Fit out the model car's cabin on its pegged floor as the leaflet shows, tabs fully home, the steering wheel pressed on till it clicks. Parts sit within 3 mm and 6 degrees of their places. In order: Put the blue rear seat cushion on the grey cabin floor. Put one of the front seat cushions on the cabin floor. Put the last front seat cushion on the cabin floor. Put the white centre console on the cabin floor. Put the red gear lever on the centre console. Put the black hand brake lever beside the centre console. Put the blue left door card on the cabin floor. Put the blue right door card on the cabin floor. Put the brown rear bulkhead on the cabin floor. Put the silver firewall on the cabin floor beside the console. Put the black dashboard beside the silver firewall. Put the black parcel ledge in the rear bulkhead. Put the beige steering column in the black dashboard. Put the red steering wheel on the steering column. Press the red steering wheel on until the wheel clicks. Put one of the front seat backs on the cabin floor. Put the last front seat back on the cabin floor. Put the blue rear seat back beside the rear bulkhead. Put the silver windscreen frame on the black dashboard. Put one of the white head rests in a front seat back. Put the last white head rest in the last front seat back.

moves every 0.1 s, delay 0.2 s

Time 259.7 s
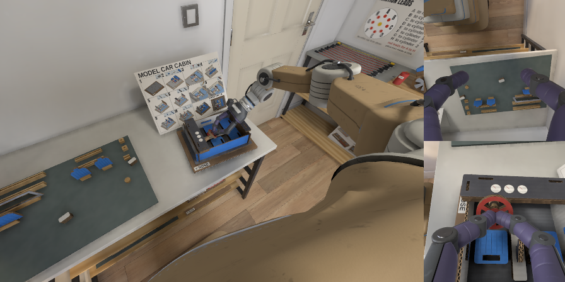C552 R509630367427562470461498592000t500496645i500507646e577559339 L419538230500600500412500452060t500539646i500462646e412477173 E469552

R493504494t500523487i500466478
hold
hold
R501497498
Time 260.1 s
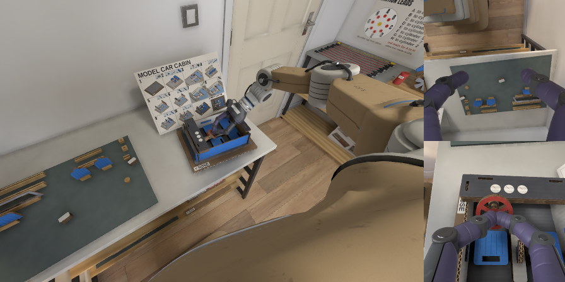C552 R509631367427562471462498592000t500497644i500506645e576559339 L419538230500600500412500452060t500539646i500462646e411477173 E469552

R508490501
R512480503t500523486i500465477
R512473502
R507476499
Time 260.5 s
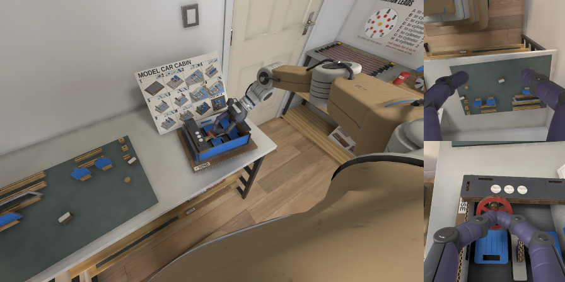C552 R510629368427562470461499592000t500497645i500507646e578558339 L419538230500600500412500452060t500539646i500462646e412477173 E469552

R502483498
R499491498
R499496499
Rt500520488i500468480
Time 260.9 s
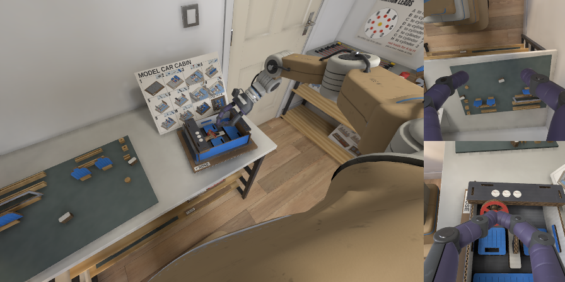C552 R513620368427562471461498592000t500497645i500507646e583553339 L419537230500600500412500452060t500539646i500462646e412477173 E469552

Rt500513492i500477487
Rt500507496i500486493
Rt500500499i500496498 B502501506
Rt500499499i500498499 B505505517
